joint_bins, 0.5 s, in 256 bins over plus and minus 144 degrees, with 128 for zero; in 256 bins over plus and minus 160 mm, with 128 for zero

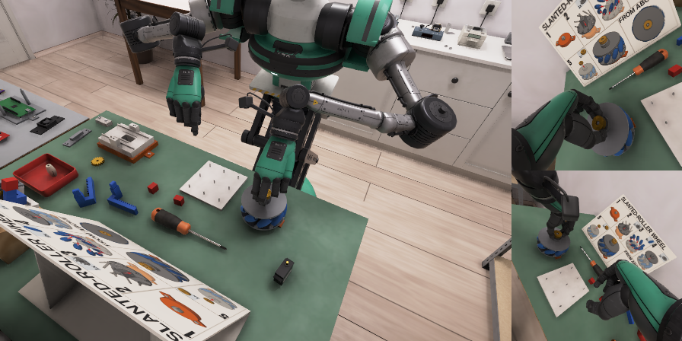R joints 72 54 -56 129 60 -81 43, 454 -101 987, 0 1 -100, 91 42 0, 16, tips 15 25 125, 15 68 126, 6 44 74, -10 41 66, -21 39 59. L joints 66 44 -63 118 37 -89 67, 514 115 910, 0 -1 -100, -100 -9 0, 26, tips 15 -26 125, 23 -66 126, 7 -68 126, -10 -40 66, -21 -40 59. Torso joints 230. Base. Camera 935 265 1408, -66 -28 -69, -42 91 4

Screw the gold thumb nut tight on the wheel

128 128 128 128 128 128 128 42 128 128 128 128 128 128 128 128 128 128 128 128 128 128 128 128 125 128 127 125 122 135 20 128 117 124 128 133 127 127 133 126 128 128 126 128 128 127 128 128 128 128
